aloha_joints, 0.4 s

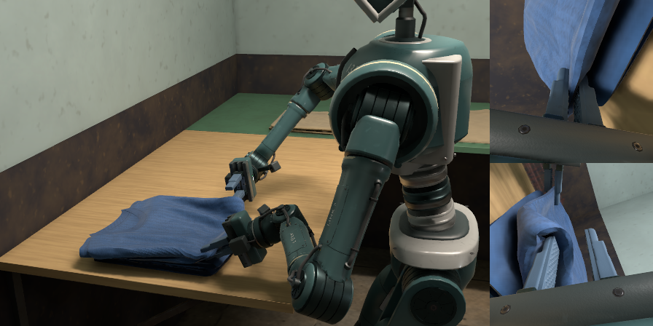R joints 71 46 -121 80 -157 -60 -46, 436 -109 908, 1 100 -5, 13 5 99, 31. L joints 14 33 -67 117 -36 -72 168, 425 105 856, 90 0 -44, -44 2 -90, 8. Torso joints 442. Base. Camera -21 1254 1489, 28 -90 -33, -96 -28 -3
[0.244, 0.580, -1.164, 2.050, -0.635, -1.255, 2.932, 0.07, 1.246, 0.797, -2.114, 1.389, -2.745, -1.046, -0.794, 0.28, 0.442, 0.000, 0.000, 0.000]

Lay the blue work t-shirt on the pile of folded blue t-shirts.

[0.244, 0.580, -1.164, 2.049, -0.636, -1.255, 2.933, 0.06, 1.222, 0.784, -2.112, 1.364, -2.745, -1.055, -0.808, 0.09, 0.442, 0.000, 0.000, 0.000]
